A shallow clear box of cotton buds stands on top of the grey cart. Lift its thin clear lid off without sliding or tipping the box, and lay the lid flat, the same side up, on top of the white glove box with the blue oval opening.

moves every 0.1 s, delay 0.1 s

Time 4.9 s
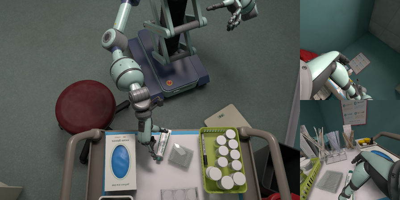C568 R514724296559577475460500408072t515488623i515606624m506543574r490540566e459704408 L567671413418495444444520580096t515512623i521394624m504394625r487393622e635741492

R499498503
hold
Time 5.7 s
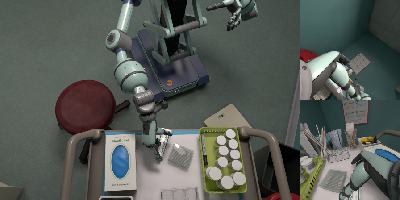C568 R521727294560576476462500408067t515491624i516601625m506543574r490540566e464704406 L567671413418495443444520580096t515512623i521394624m504394625r487393622e635741492

R522513495500499500500t500502501i499500500
R518513496
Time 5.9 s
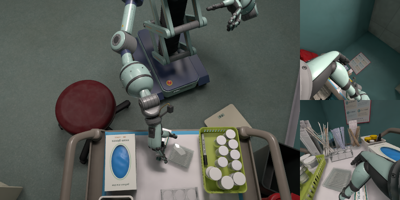C568 R526730292560576476463501407066t515491624i516599626m506543575r490540566e470703405 L567671413418495443444520580096t515512623i521394624m504394625r487393622e635741492

R514513498t500503501
R511510500t500504501i500499500m500500499r500500499
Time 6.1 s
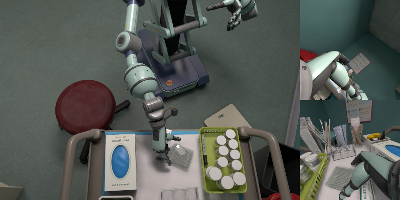C568 R530733291560577477463501407065t515492624i515600626m506543575r490540566e475702404 L567671413418495443444520580096t515512623i521394624m504394625r487393622e635741492

R508509501t500509502i501494502m500500498r500500498
R505507503t500500499i501500500m500500499r500500499
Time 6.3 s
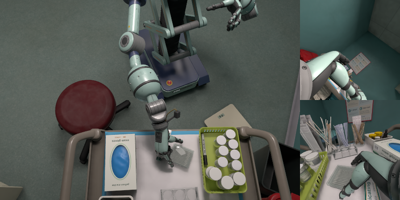C568 R532735290560577477463501407062t515494625i515599626m506543574r490540566e479702403 L567671413418495443444520580096t515512623i521394624m504394625r487393622e635741492

R503505505t500503501i500497501
Rt500496499i500503499m500500501r500500501
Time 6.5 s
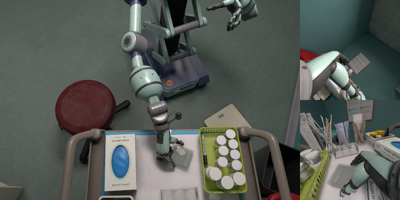C568 R533737289560577477463501407058t515497625i516597626m506543573r490540565e482702403 L567671413418495443444520580096t515512623i521394624m504394625r487393622e635741492

hold
hold
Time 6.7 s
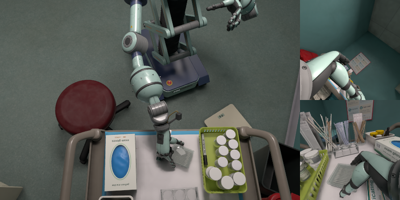C568 R533738289560577477463501407059t515496625i515596626m506543574r490540566e482702403 L567671413418495444444520580096t515512623i521394624m504394625r487393622e635741492

Rt500503501i499500500
Rt500512502i500492501m500500497r500500497
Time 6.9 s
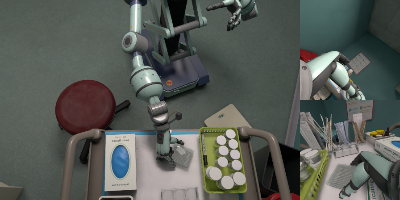C568 R533738289560577476463501407060t515494625i515595627m506543574r490540566e482702403 L567671413418495444444520580096t515512623i521394624m504394625r487393622e635741492

R500497506t500515502i500489501
Rt500509501i500493501m500500497r500500497
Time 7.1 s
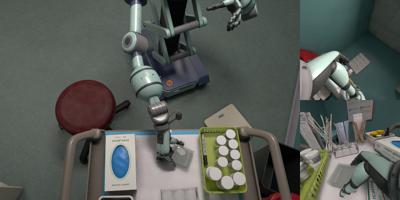C568 R533738289560577476463501407054t515499626i515593627m506544573r490540564e482702403 L567671413418495444444520580096t515512623i521394624m504394625r487393622e635741492

R501497506m500500497r500500497
Rt500504500i500496501m500500497
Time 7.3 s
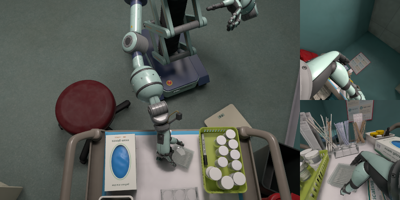C568 R534737289560577477463501407052t515501626i515593627m506544571r490540563e482702403 L567671413418495444444520580096t515512623i521394624m504394625r487393622e635741492

R499494507t500503500m500500497r500500497
R498489507t500502500i500496500m500500497r500501497
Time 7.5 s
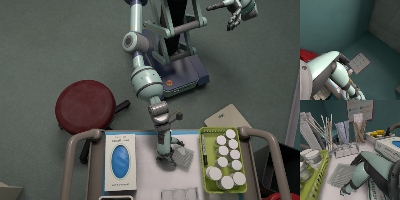C568 R534737289560577477463501407053t515501626i515593627m506544569r490540561e483701403 L567671413418495444444520580096t515512623i521394624m504394625r487393622e635741492

R497481506i500497500m500500497
R496473505m500500497r500501498
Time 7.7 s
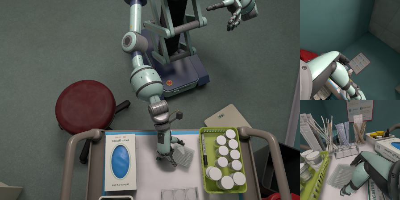C568 R534735289560577476463500407053t515500626i515592627m506544567r490541559e482701403 L567671413418495444444520580096t515512623i521394624m504394625r487393622e635741492

R488468505500501499500t500504500r500501498
R477465505500505499500m500501498
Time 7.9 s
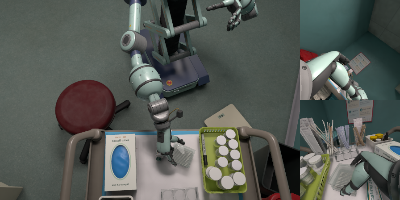C568 R533729289560577476463500407053t515500626i515592627m506544565r490541558e481699403 L567671413418495444444520580096t515512623i521394624m504394625r487393622e635741492

R464466504500509500500r500501499e491491500
R455470504500513500500i500497500
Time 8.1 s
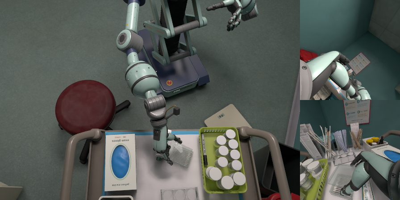C568 R527722289559576473458500409053t515501625i515592627m506544564r490542557e477698403 L567671413418495444444520580096t515512623i521394624m504394625r487393622e635741492

R449479504500515500500
R446484503500515500500
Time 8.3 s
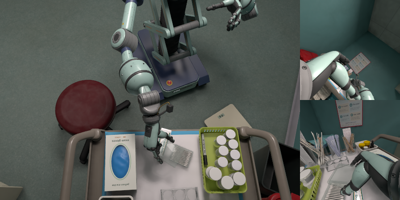C568 R517717289556576468449500414053t515501625i515592627m506545564r490542556e471697403 L567671413418495444444520580096t515512623i521394624m504394625r487393622e635741492

R444490503500515500500t500504500i500497500
R444494503500515500500m500500501
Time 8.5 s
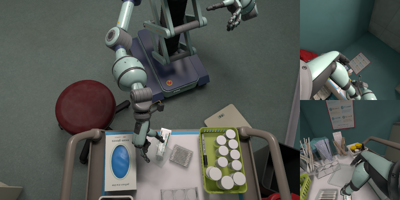C568 R506714288552576462440500420053t515501625i515592626m506545564r490542556e465697404 L567671413418495444444520580096t515512623i521394624m504394625r487393622e635741492

R445499503500515500500i501496500
R448503503500515500500t500504500i501495500r500500501
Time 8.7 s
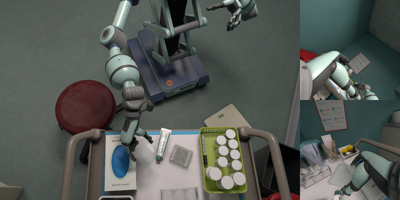C568 R494713288547576456432500427052t515501625i515592626m506545564r490542556e459697406 L567671413418495444444520580096t515512623i521394624m504394625r487393622e635741492

R453507503500512500500t500505500
R462510502500508500500t500506500i500495500
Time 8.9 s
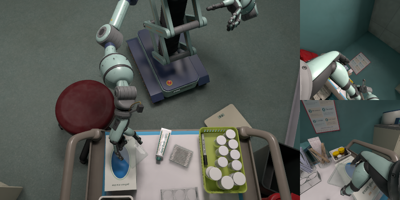C568 R483714288542576451424500434052t515501625i516591626m506545564r490542557e455697407 L567671413418495444444520580096t515512623i521394624m504394625r487393622e635741492

R471513502500504500500t500507500i499494500
R483513503
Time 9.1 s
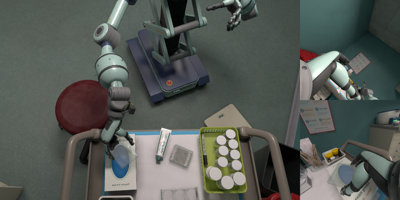C568 R476717288540577450421500438052t515502625i515592626m506545564r490542557e452697408 L567671413418495444444520580096t515512623i521394624m504394625r487393622e635741492

R492510503i500493501
hold
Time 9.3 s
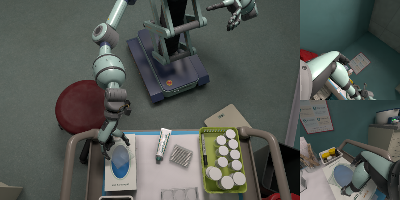C568 R473720288540577449421500438052t515502624i514591625m506545564r490542557e450698409 L567671413418495444444520580096t515512623i521394624m504394625r487393622e635741492

hold
hold
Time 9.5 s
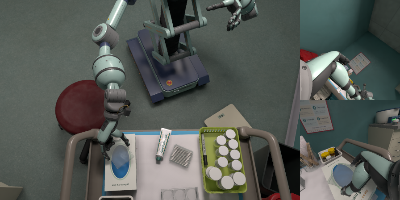C568 R473721288540577450421500438052t515502624i515591626m506545564r490542557e450698410 L567671413418495444444520580096t515512623i521394624m504394625r487393622e635741492

hold
hold
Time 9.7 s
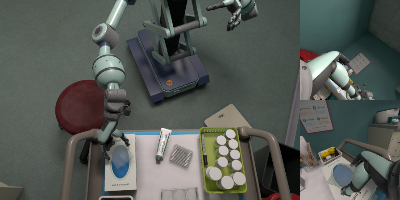C568 R473720288540577449421500438052t515502624i515591626m506545564r490542557e450698410 L567671413418495444444520580096t515512623i521394624m504394625r487393622e635741492

R499503501
R499506500500499499500
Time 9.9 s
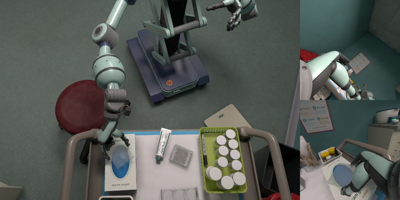C568 R473720288540577449421500438052t515502624i515591626m506545564r490542557e450698410 L567671413418495444444520580096t515512623i521394624m504394625r487393622e635741492

R499508501
R500507502500499500500
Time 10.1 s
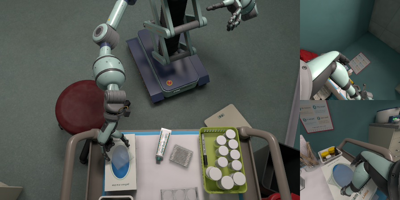C568 R472722287541576450422501438052t515502624i515591626m506545564r490542557e450699410 L567671413418495444444520580096t515512623i521394624m504394625r487393622e635741492

R500505503
R500503503
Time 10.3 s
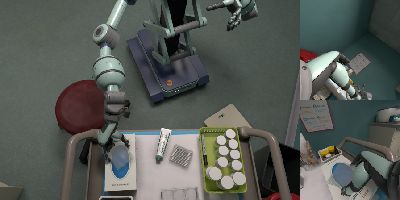C568 R473724287541577450422500437052t515502624i515591626m506545564r490542557e450699410 L567671413418495444444520580096t515512623i521394624m504394625r487393622e635741492

hold
hold
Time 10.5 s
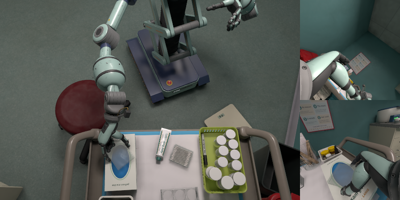C568 R473724287541577450422500437052t515502624i515591626m506545564r490542557e450699410 L567671413418495444444520580096t515512623i521394624m504394625r487393622e635741492

hold
hold
Rt500504500i500497500
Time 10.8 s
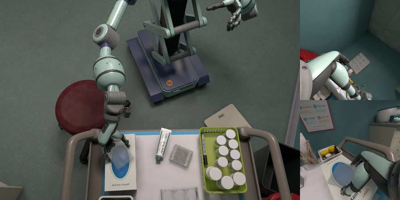C568 R473724287541577450422500437052t515502624i515591626m506545564r490542557e450699410 L567671413418495444444520580096t515512623i521394624m504394625r487393622e635741492

Rt499500500i499500500
Rt500499500i500501500
R499500502t500499500
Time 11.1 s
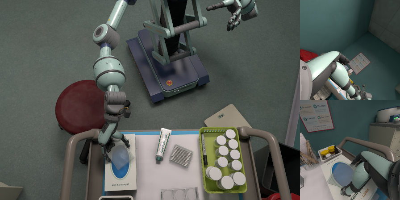C568 R473724287541577450422500437052t515501624i515592626m506545564r490542557e450699410 L567671413418495444444520580096t515512623i521394624m504394625r487393622e635741492

Rt500499500i500501500
Rt500499500i500502500
